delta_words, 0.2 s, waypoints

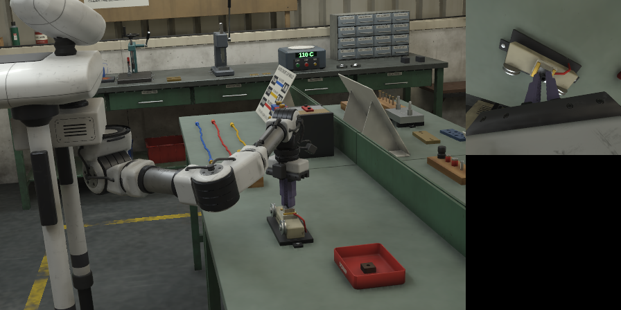R 119 589 1628, 0 100 -1, 74 0 -67, 12. Base. Camera 675, -1 27 96, 100 5 0

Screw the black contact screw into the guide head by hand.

R left 1 cw 55 close 5 B500500500
